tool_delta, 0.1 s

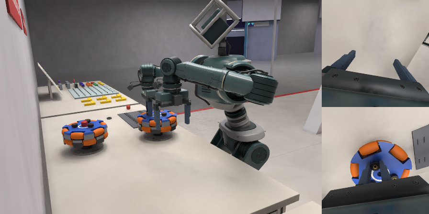R -70 357 1246, 0 100 -1, -28 1 96, 24. L 32 306 918, 0 100 1, 90 0 44, 110. Base. Camera 480, -1 26 97, 100 4 0

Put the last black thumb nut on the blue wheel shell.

R500501502499500556476 L500500500 B500500500
